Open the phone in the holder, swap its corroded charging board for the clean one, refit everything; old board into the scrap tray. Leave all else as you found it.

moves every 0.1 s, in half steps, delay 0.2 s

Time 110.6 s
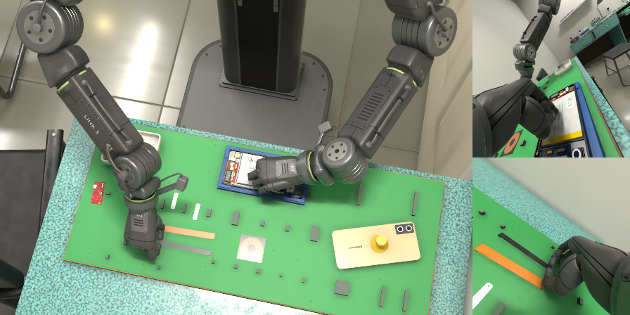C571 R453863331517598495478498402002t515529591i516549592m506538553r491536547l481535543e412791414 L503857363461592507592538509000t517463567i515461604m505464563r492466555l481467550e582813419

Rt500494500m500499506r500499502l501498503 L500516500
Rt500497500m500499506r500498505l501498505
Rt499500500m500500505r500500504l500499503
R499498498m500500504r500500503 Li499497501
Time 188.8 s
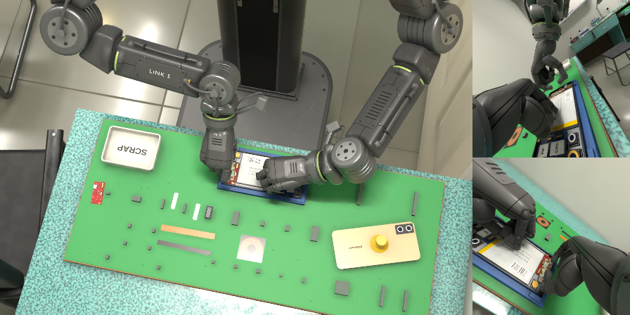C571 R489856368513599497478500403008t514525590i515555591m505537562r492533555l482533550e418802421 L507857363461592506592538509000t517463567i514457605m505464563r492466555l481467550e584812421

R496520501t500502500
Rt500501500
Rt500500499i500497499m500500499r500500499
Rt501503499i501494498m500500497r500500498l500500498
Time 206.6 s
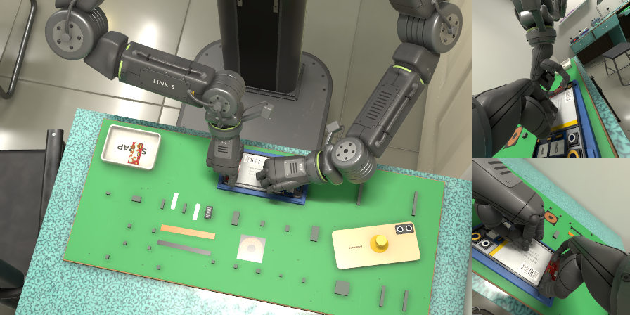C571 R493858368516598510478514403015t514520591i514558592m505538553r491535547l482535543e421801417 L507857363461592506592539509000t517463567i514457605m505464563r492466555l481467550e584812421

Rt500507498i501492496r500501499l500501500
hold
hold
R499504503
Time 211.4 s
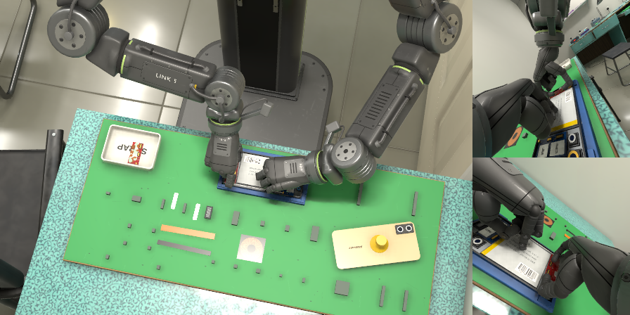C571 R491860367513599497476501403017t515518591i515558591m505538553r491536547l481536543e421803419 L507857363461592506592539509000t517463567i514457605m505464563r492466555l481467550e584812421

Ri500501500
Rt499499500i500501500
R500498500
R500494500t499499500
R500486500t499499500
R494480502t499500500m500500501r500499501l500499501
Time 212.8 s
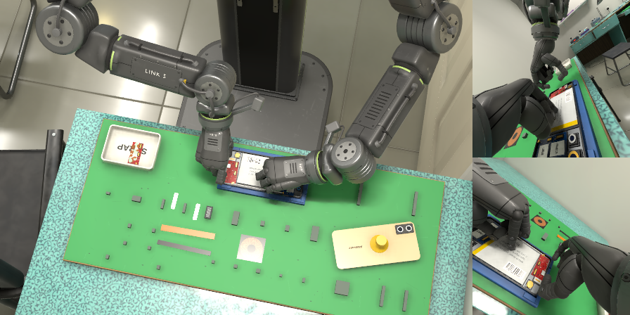C571 R487855368513599497476501403018t514518590i514561591m505537562r491534555l482532548e417801420 L507857363461592506592539509000t517463567i514457605m505464563r492466555l481467550e584812421

R505508496512500498500l500500501 Li500499500
R512518491526498495500l500500501
R513524489530498493500
R510526492524498495500
R505518496
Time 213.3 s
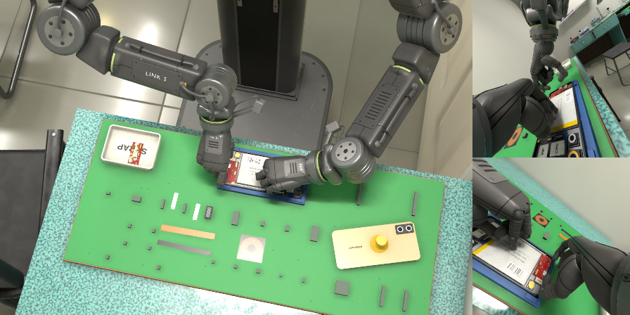C571 R488856367514599503476506403018t514518590i514561591m505536562r492534555l482532549e418801419 L507857363461592506592539509000t517463567i514457605m505464563r492466555l481467550e584812421

hold
hold
hold
R501494502t500501500e497492493
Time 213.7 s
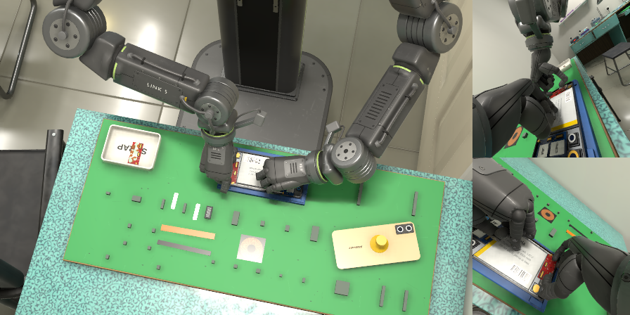C571 R489859366516598513477516404017t514518590i514559590m505536562r492534555l482532550e420801418 L507857363461592506592539509000t517463567i514457605m505464563r492466555l481467550e584812421

R501482502i499501502
R495468491498500501500 Li500499499
R485460478493500503500i500500501
R467470452486500503500
R453482432481502505500 L499506503
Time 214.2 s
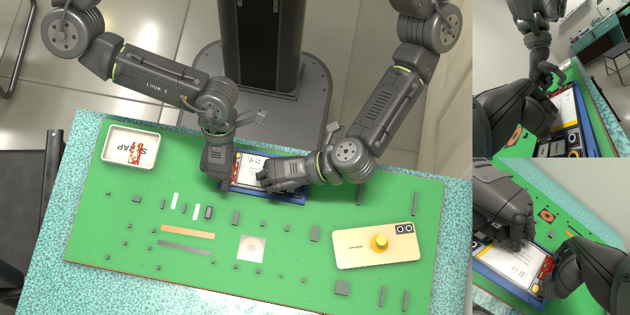C571 R490857366516598513477517404017t514519590i514561592m505536562r492534555l482532550e420800416 L507857363461592506592539509000t517463567i514457605m505464563r492466555l481467550e584812421

R445494420478502504500i500500499 L499496503
R447498422478502504500e488484492 L494486502i500500499
R457506435482500504500e493488492 L479482501i500499500
R468516454486500503500e498494494 L458482501
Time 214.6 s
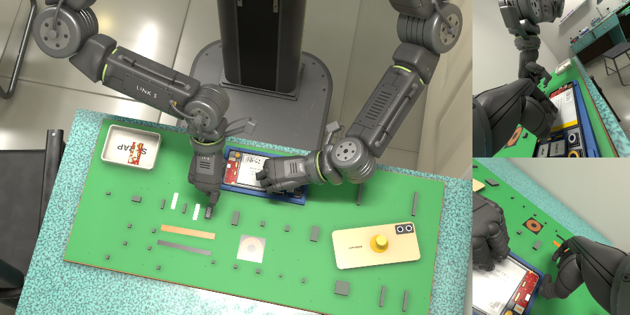C571 R482853354514599502476506403017t514519590i514560592m505536562r492534555l482532550e416796415 L507857363461592506592538509000t517463567i514458605m505464563r492466555l481467550e585812421

R480522475490500502500 L435490499i500498501
R490522491 L422496497499500498500
R496516500 L426504496i500499500
L440510499i500501500
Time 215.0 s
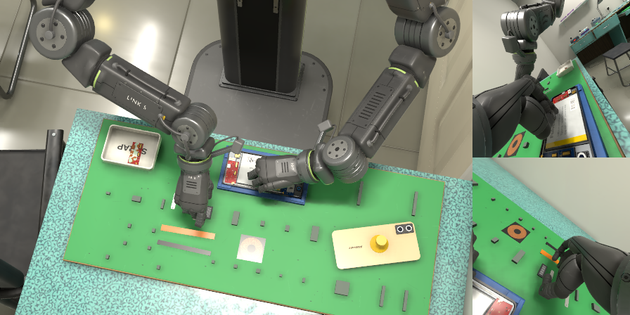C571 R477856345512599495476498403017t514519590i514561591m505536562r492534555l482532550e416796415 L500855363461592507592538509000t517463567i515460605m505464563r492466555l481467550e580813418

L462518501
L484520502500498500500
L494516502
hold
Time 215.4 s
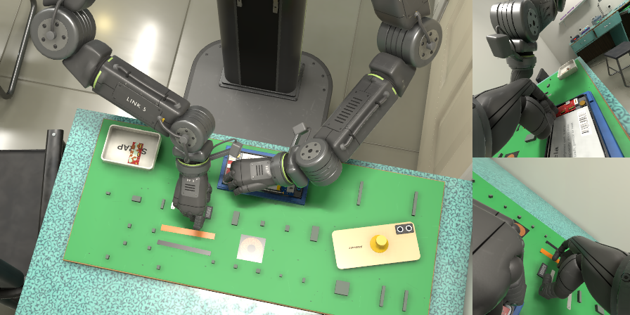C571 R476857345512599494476497403017t514519590i514561591m505536562r492534555l482532550e417796415 L491856362462592507592537509000t517463567i515459605m505464563r492466555l481467550e575815416

hold
hold
L499506503
L497506503
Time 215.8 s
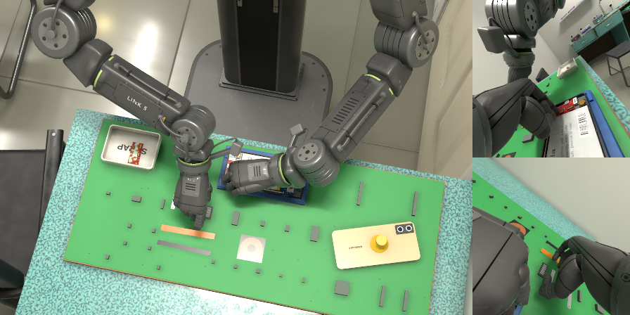C571 R476857345512599494476497403017t514519590i514561591m505536562r492534555l482532550e417796415 L490858362462592506592538509000t517463567i515460605m505464563r492466555l481467550e574815416

L497504503
L494504502
hold
L494506502
L495506504i499498501
L495506504
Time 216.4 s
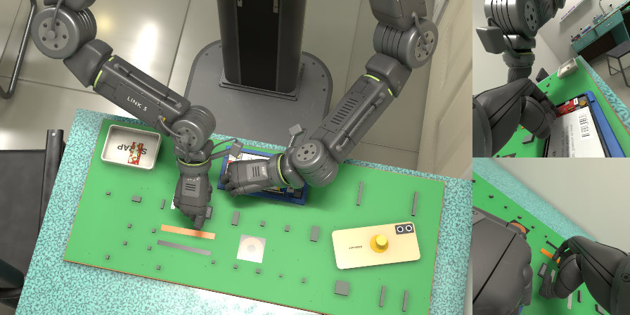C571 R477857345512599494476497403017t514519590i514561591m505536562r492534555l482532550e417796415 L489857362462592506592537509000t517463567i515462604m505464563r492466555l481467550e573815416

Li499496501
hold
hold
L497504503
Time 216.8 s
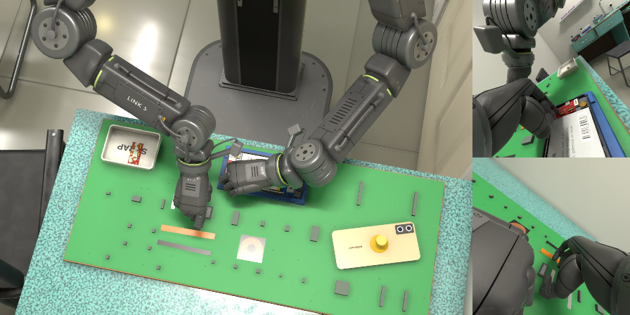C571 R477857345512599494476497403017t514519590i514561591m505536562r492534555l482532550e417796415 L489858362462592506592537509000t517463568i515462604m505464563r492466555l481467550e573815416

L497502503i499497501
L494502502
Li499495502
L494502502
R499500503 Li499494502
Li498494502
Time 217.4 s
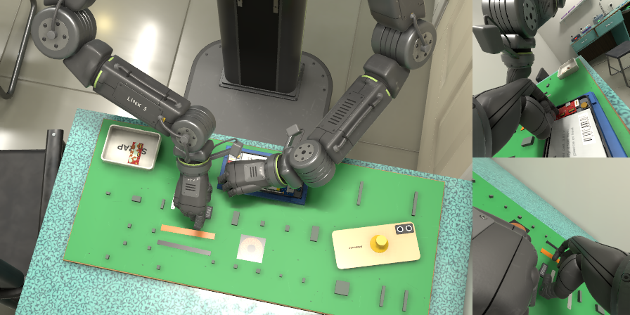C571 R477857345512599494476497403017t514519590i514561591m505536562r492534555l482532550e417796415 L488857362462592506592537510000t517463567i515461604m505464563r492466555l481467550e572816415

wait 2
L499500503i499497501
Li499498501
hold
Rt500499500 L499496503
L499488503
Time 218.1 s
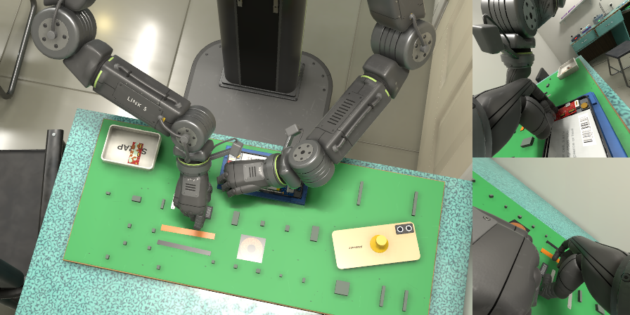C571 R477857345512599494476497403017t514519590i514561591m505536562r492534555l482532550e417797415 L488858362462592506592537510000t517463567i514458605m505464563r492466555l481467550e572816415

L508480504i499498501
L526474505i500501500
R499494503 L550478507
R501486502 L573488507500502500500
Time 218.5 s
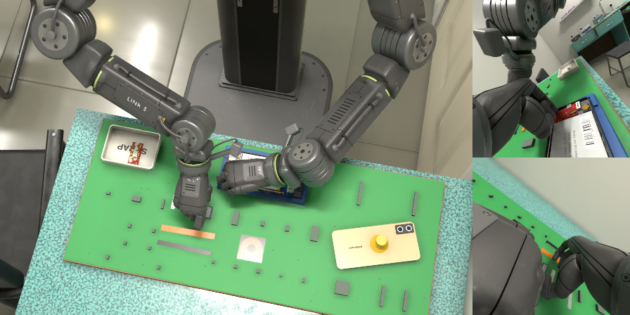C571 R476857345512599494476497403018t514518590i514561591m505536562r492534555l482532550e417797415 L489856362462592506592537509000t517463567i514456606m505464563r492466555l481467550e574815416

R507478512 L580498509i500502500
R518476532502498499500 L573508507
R534478558506494498500 L551516506
R548486582507492497500e500510511 L527524505
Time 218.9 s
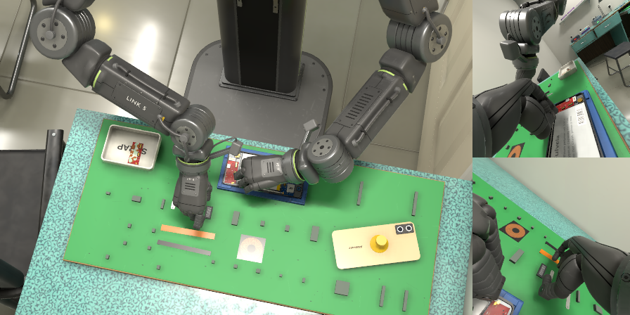C571 R477855346512599494476497403018t514518590i514561591m505536562r492534555l482532550e416796415 L500854363462592507592537509000t517463567i514460605m505464563r492466555l481467550e583812419

R554494593509492496500e505514513 L510522503
R551498590509492496500e507516512
R542506572507494497500e509516512 Li500501500
R526514548
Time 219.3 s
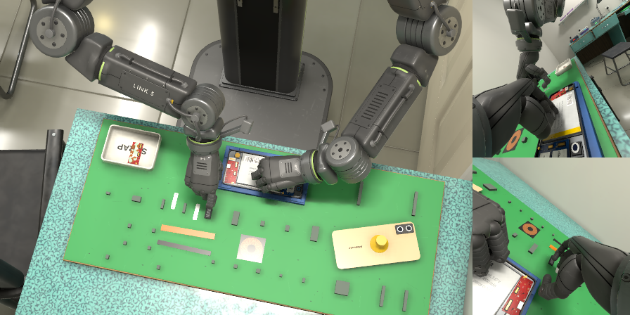C571 R485853359514599499480501402018t514518590i514561591m505536562r492534555l482532550e416798417 L505857363462592507592538509000t517463567i514460604m505464563r492466555l481467550e584812420

R514518527
R505512513502498499500 Li500501500
hold
hold
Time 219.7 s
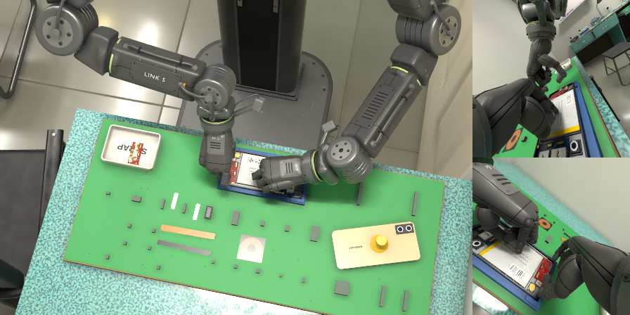C571 R489855367515599501482504402018t514518590i514561591m505536562r492534555l482532550e417800419 L505857363462592507592538509000t517463567i514460605m505464563r492466555l481467550e584812420

L499506503i500499500
R500500500
R500502500
R508510499 Li500498501
R513518500
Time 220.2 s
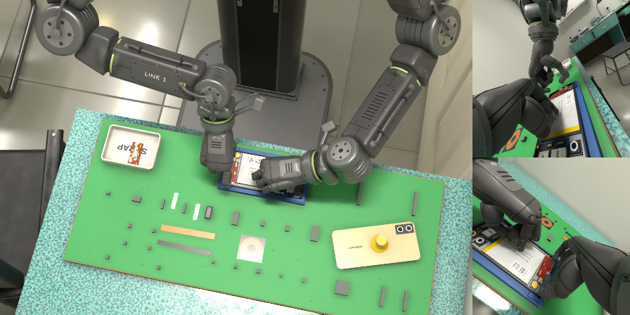C571 R490856367515599502483504402018t514518590i514561591m505536562r492534555l482532550e417801419 L505857363462592507592538509000t517463567i515460604m505464563r492466555l481467550e584812420

R515522501
R509522501 Li500499500
hold
Li499500500
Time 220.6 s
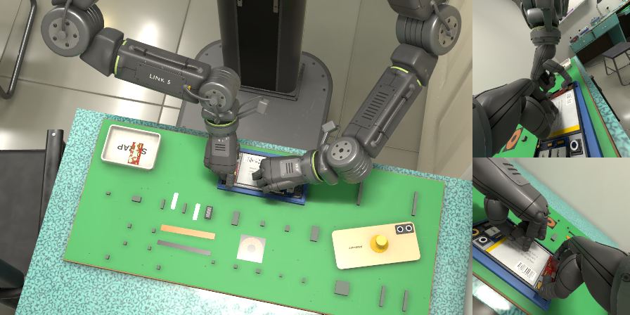C571 R492858367515599502483504402018t514518590i514561591m505536562r492534555l482532550e419802419 L505857363462592507592538509000t517463567i515459605m505464563r492466555l481467550e584812420

hold
Li499499501
Li500501500
hold
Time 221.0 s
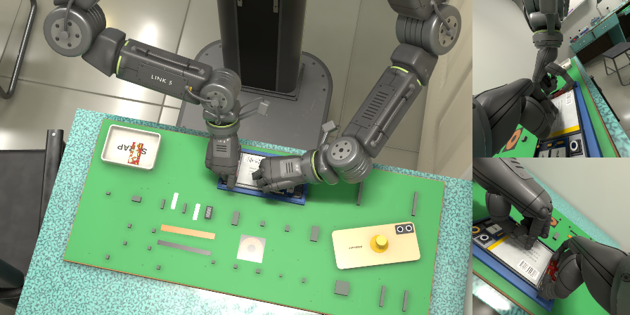C571 R492860367515599502483504402018t514518590i514560591m505536562r492534555l482532550e420802419 L505857363462592507592538509000t517463567i514459605m505464563r492466555l481467550e584812420

Rt501505500i501496500
hold
Ri500496500
Rt500499500i499500500
Rt500501499i500497499r500500499
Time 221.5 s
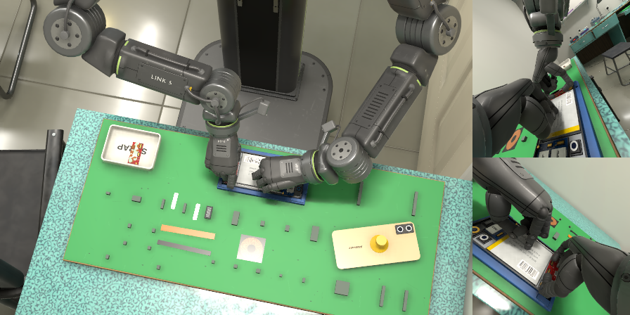C571 R492860367515599502483504402014t514521591i514558592m505536562r492534555l482532550e420802419 L505857363462592507592538509000t517463567i514459605m505464563r492466555l481467550e584812420

Rt500504498i501494498m500500497r500500497l501501498
Rt500506498
R501500502500498500500i501494498 Li500501500
Rt500507498i501492498m500500497r500500498l500500498
Rr500500498
Rm500500497r500500498l500500498
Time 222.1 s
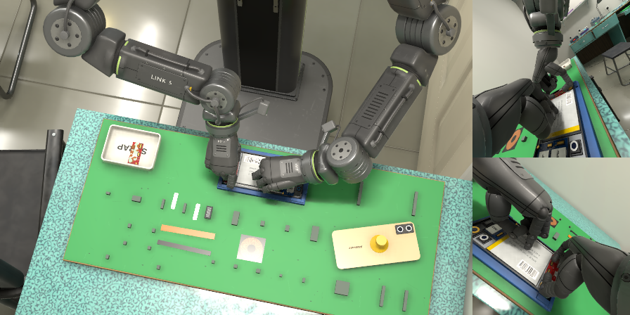C571 R492860367515599502484504401014t514521590i514557591m505536559r492534553l482533547e420802419 L505857363462592507592538509000t517463567i514460605m505464563r492466555l481467550e584812420

hold
Ri501493497m500500497r500500498l500501498
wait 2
R500500500502504499500m500501499r500501498l500501498
R500500500503506501500
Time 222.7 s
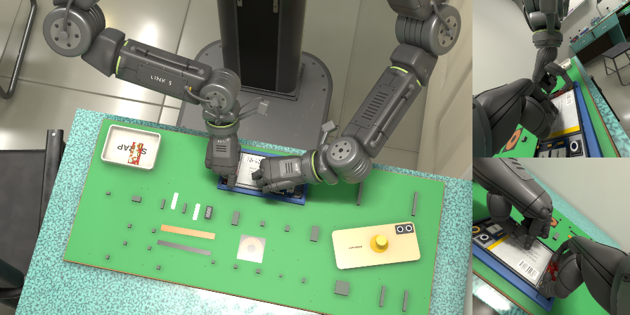C571 R492860367515599502484504401014t514521591i514557592m506537554r492534549l482534544e420802419 L505857363462592507592538509000t517463567i514460604m505464563r492466555l481467550e584812420

R500500500504508500500
R500500500504508500500 Li500499500
R500500500504508500500m500500499r500501499
R500500500504508500500
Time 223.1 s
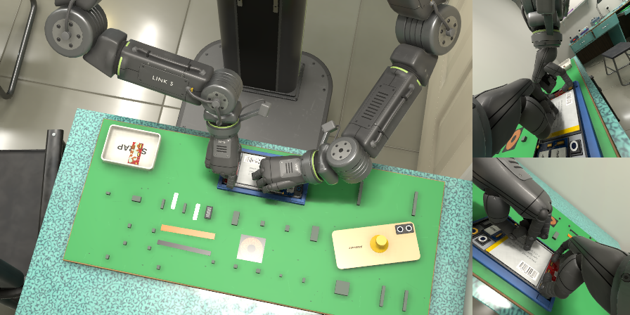C571 R492860367515599503480506402014t514521591i514557592m505537553r492535548l482535543e421802419 L505857363462592507592538509000t517463567i514460605m505464563r492466555l481467550e584812420

R498500501503506501500
Li499500500
hold
Li500499500
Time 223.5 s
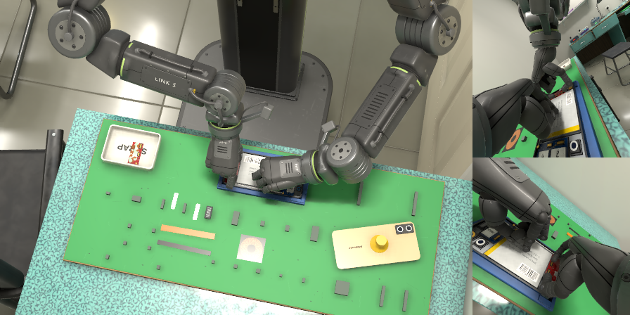C571 R492860367514599504477508403014t514521591i514557592m506537552r492535547l482535543e422803419 L505857363462592507592538509000t517463567i515460604m505464563r492466555l481467550e584812420

Li499499500
hold
Li499498501
hold
R498500501500502500500
R498498501 Li499499500
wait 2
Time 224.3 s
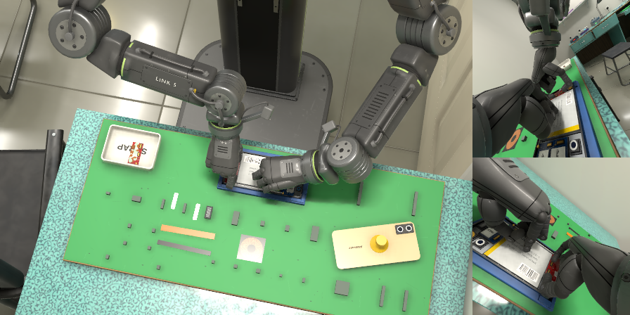C571 R492860367514599504476508403014t514521591i514557592m506537552r492535547l482535543e422803419 L505857363462592507592538509000t517463567i514459605m505464563r492466555l481467550e584812420

hold
hold
R496498501500502500500
R496498501500504500500
hold
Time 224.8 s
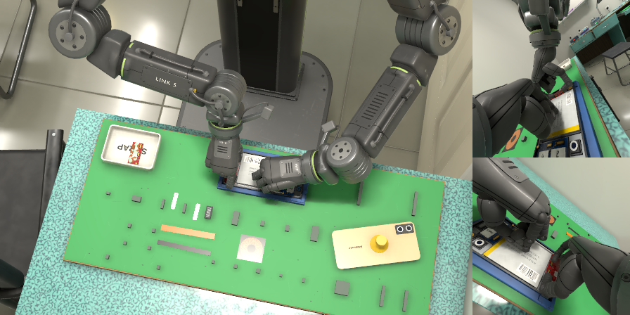C571 R492859367514599504476508403014t514521591i514557592m506537552r492535547l482535543e422803419 L505857363462592507592538509000t517463567i514460604m505464563r492466555l481467550e584812420

Rt502507497r500501500
R499500503500502500500
Li499498500
Li499497500
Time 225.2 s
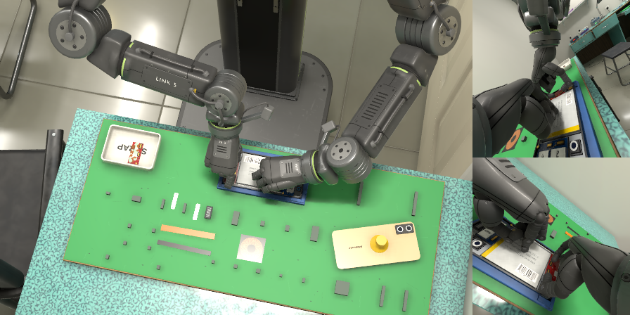C571 R491859367514599504474508404014t515521591i514557592m506537552r492536547l482535543e422803419 L505857363462592507592538509000t517463567i514460604m505464563r492466555l481467550e584812420

hold
Li499496500
hold
R498500501 Li499495501
Li499495501
R497500499499498498500 Li499494501
Li499494501
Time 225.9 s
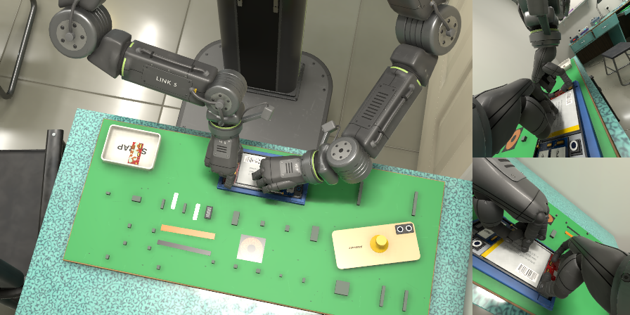C571 R491859367514599504473508404014t515521591i514557591m506537552r492536547l482535543e422803419 L505857363462592507592538509000t517463567i514460605m505464563r492466555l481467550e584812420

R497500497
R497500499 Li499494501
Li499493501
hold
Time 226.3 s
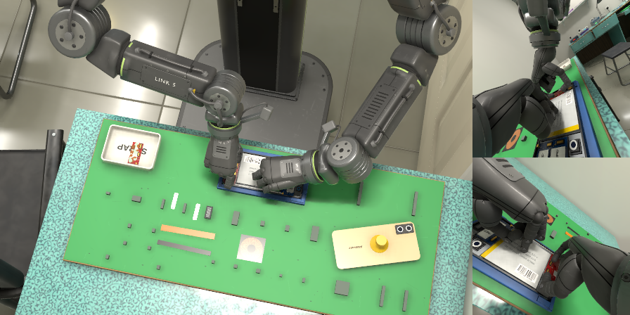C571 R491859367515599504474508404014t515521591i514557591m506537552r492536547l482535543e422803419 L506857363462592507592538509000t517463567i514459605m505464563r492466555l481467550e584812420

hold
R499502503498500501500 Li498493501
R497502503494500502500 Li498493501
R497502503493498503500 Li498492501
R497502503493498503500t499507497
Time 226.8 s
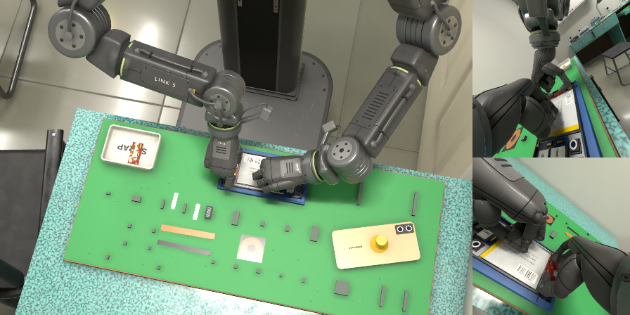C571 R491859367514599503474507404014t515521591i514557591m506537552r492536547l482535543e422803419 L506857363462592507592538509000t517463567i514459605m505464563r492466555l481467550e584812420

R499504503492498501500
R499504503492500501500
hold
hold
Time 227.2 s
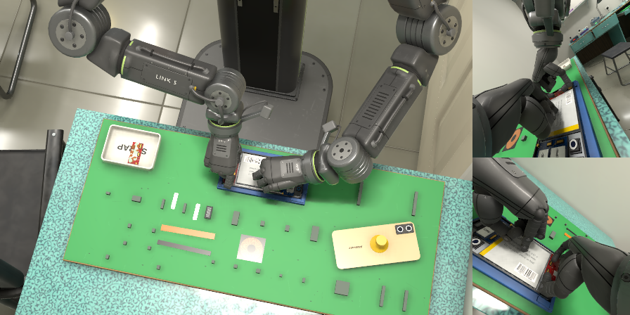C571 R491860367513599499475502403014t515521591i514557591m506537552r492536547l482535543e422804420 L506857363462592507592537509000t517463567i514458605m505464563r492466555l481467550e584812420

hold
R498500501
hold
hold
Li498492501
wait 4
Rt500506498
Rt500503499i501497499
Rt500499500i500501500
hold
Rt500498500i500502500
Rt499497500i499503500
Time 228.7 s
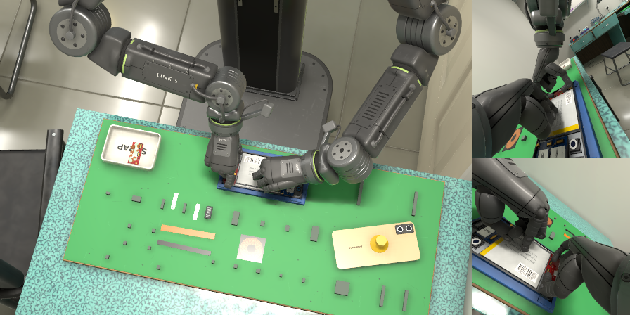C571 R491860367513599497475500403014t515521590i514558591m506537552r492536547l482535543e422804420 L506857363462592507592538509000t517463567i514458605m505464563r492466555l481467550e584812420

hold
hold
Ri500501500
R499498503t500499500
R497496503
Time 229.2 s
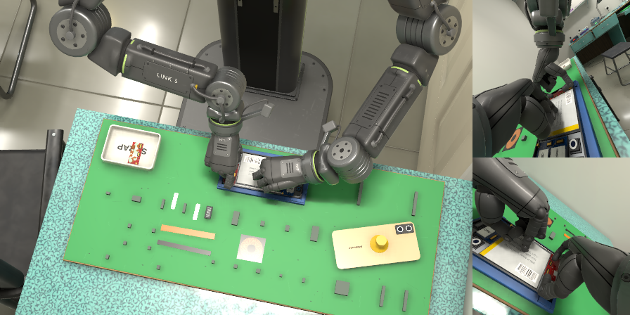C571 R491860367513599497475500403018t514518590i514560591m506537552r492536547l482535543e422804420 L506857363462592507592538509000t517463567i514458605m505464563r492466555l481467550e584812420

R497492503
R496484501m500499504r500500502l500499501
R488476502m500500505r500500503l500498504
R474474505t500501500m500501506r500499503l500499503
R471478509m500500505r500498505l501499505
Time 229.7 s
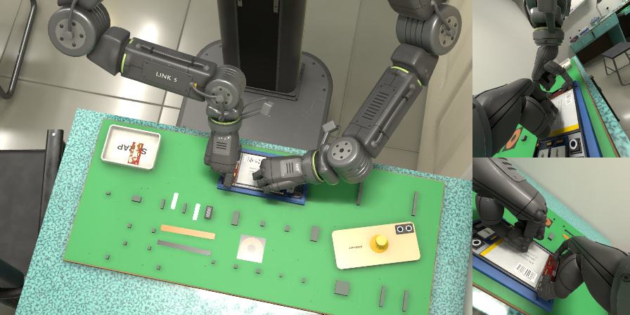C571 R491858367513599497475500403019t514517590i514561591m506537554r492536548l482534543e421804420 L506857363462592507592537509000t517463567i514458605m505464563r492466555l481467550e584812420

Rm500500504r500499503
Rm500499503r499500503l501500503 Li499492501
Rm500500502r500500502 Li498491501
Rl500500501
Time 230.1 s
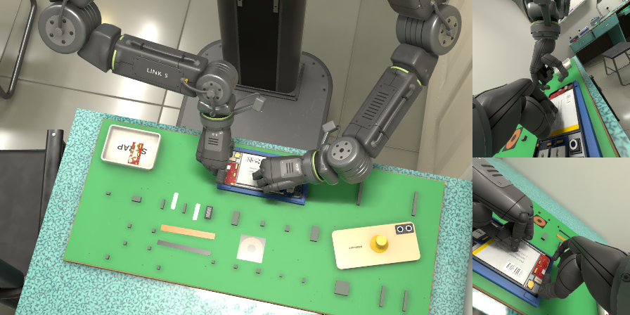C571 R487855368513599497475500403018t514518590i514561591m506537561r492535553l482533549e417802421 L506857363462592507592537509000t517463567i514458605m505464563r492466555l481467550e584812420

Rl500500501
R497498497i500499500r500499501 L494502502
R490490485498500501500 L494492502
R480484465 L493484498
R467484440496498501500e488474479 L492478484i499494501
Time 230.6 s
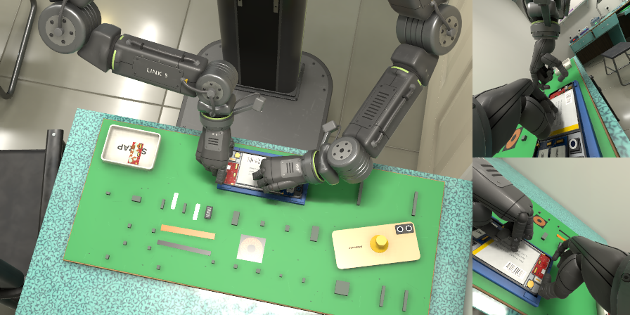C571 R487855367513599497475500403018t514519590i514560591m505537562r492534555l482533550e417802421 L506857363462592507592537509000t517463567i514457605m505464563r492466555l481467550e584812420

R458490422e488470474 L489482470i500503499
R456496416e491470476 L487498464i501506499
R457500420496498500500e496478478 L487516471i501505499
R465508436 L491524482
